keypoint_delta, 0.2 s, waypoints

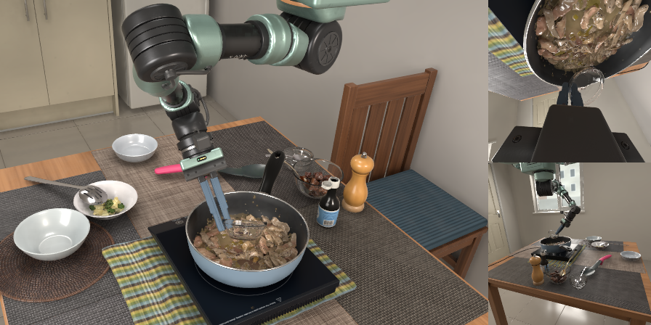R 2 593 730, 39 75 -54, 92 -27 29, 5. Camera 757, 4 53 85, 100 -7 0

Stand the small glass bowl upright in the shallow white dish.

R497487487503517532494519528
